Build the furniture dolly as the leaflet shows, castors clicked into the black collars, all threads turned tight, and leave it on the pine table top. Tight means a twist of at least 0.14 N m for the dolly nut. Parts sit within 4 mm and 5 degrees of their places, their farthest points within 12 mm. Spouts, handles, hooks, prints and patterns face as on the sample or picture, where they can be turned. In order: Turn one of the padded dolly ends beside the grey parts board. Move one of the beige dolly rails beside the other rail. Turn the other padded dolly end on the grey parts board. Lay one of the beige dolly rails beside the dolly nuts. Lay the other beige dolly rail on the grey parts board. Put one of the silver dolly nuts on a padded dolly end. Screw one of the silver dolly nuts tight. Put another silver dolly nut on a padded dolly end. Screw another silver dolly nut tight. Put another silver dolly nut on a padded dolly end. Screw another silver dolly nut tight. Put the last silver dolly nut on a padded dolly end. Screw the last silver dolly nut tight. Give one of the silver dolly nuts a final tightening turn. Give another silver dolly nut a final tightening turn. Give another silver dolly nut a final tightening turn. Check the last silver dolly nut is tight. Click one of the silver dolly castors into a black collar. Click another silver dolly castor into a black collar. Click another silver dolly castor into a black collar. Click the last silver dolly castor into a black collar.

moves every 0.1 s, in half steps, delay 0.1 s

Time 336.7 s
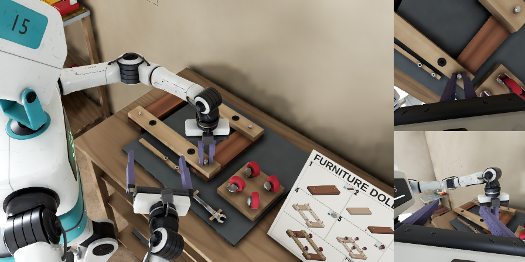C547 R477707421484507599595530513128e451732297 L512756456500600500600500505016e452696502

hold
L500500500500500500496
hold
hold
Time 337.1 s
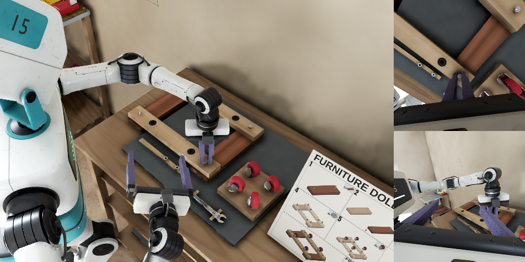C547 R477707421484507599595529513128e451732297 L512756456500600500600500505012e452696502

hold
L500500500500546500500
L500500500500590500500
L500500500500604500500
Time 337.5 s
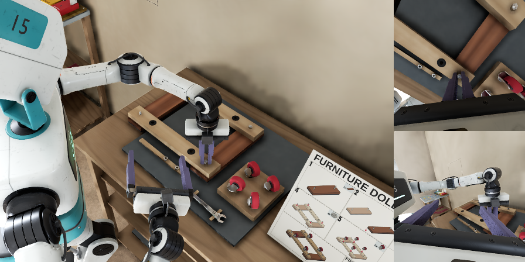C547 R477707421484507599595529513128e451732297 L512756456500600500600500492012e452696502

L498500499500606500500
L498500499500608500500
L498500499500608500500
L498500499500606500500
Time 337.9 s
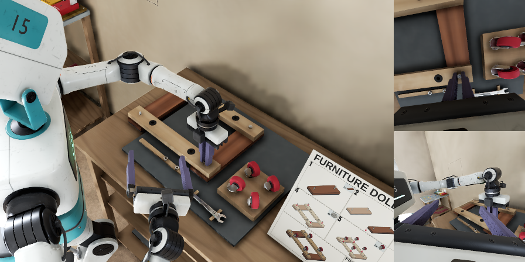C547 R477707421484507599595530513128e451732297 L512756456501600500564500423012e452695502

L497500501501606503500
L497500501501606503500
L497500501500606500500
L497500501500608500500
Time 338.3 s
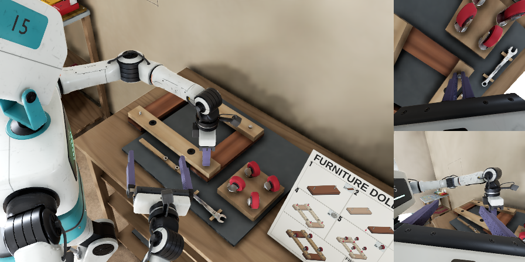C547 R478707421484507599595530513128e451732297 L512756456500600500489500401012e453694502

L497500503501608503500
L497500503501606503500
L498500504502606501500
L498500504500606500500
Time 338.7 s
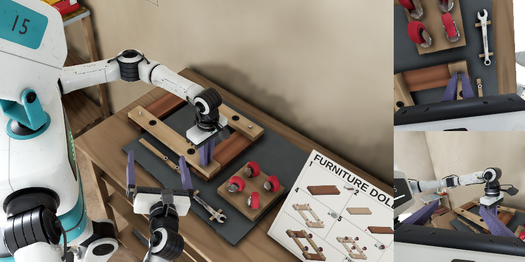C547 R477707421484507599595530513128e451732297 L512756456500600500420500439012e453693502

L498500504501606503500
L498500504502606501500
L500500504502608501500
L500500504502608501500
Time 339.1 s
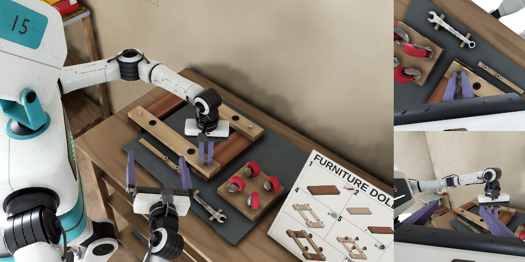C547 R477707421484507599595530513128e451732297 L512756456501600500401501515012e452693502

L500500504502606501500
L501500503500606500500
L501500503500606500500
L501500503502606501500
